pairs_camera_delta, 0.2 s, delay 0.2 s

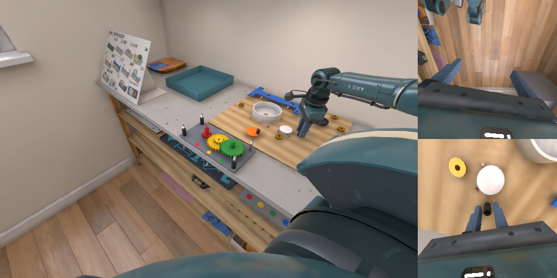R 358 -30 673, 0 74 67, 15 -66 74, 26. L -370 249 181, 0 75 67, -81 39 -44, 110. Base. Head -36 42. Camera 457, 0 -75 -67

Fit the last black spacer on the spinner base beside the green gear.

R: position x=-1 y=+0 z=+0 grip=-26
